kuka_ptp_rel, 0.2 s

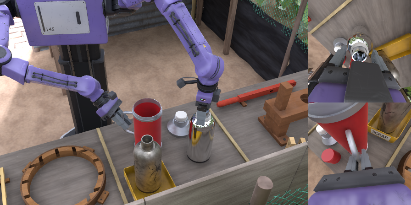R joints 77 -1 71 84 29 37 45, 452 239 108, 34 66 -67, 89 -46 0, 15. L joints 132 21 -23 72 23 -67 53, 535 520 233, 0 0 -100, 93 -37 0, 78. Torso joints 804. Camera 1413 300 1110, -73 4 -68, 6 100 -1

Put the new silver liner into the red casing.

R: GRIP(0.0)
L: PTP_REL {A1 0.48, A2 -0.11, A3 -0.13, A4 -0.08, A5 0.09, A6 -0.65, A7 0.28}
